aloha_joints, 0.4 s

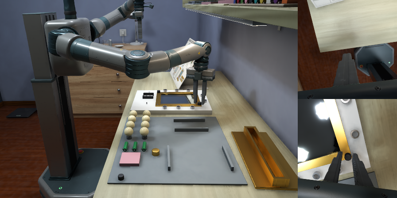R joints 79 30 -76 71 78 -95 155, 736 -239 49, 0 0 -100, 90 -43 0, 27. L joints 120 67 -86 128 -61 106 -114, 402 339 301, 0 0 -100, 0 -100 0, 0. Torso joints 636. Base. Camera 557 -1406 512, -6 93 -36, 100 5 -3
[2.095, 1.164, -1.509, 2.240, -1.061, 1.848, -1.982, 0.00, 1.383, 0.528, -1.322, 1.243, 1.367, -1.657, 2.703, 0.21, 0.636, 0.000, 0.000, 0.000]

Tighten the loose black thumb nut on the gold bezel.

[2.094, 1.163, -1.509, 2.239, -1.062, 1.848, -1.983, 0.00, 1.411, 0.532, -1.379, 1.240, 1.400, -1.628, 1.652, 0.21, 0.636, 0.000, 0.000, 0.000]
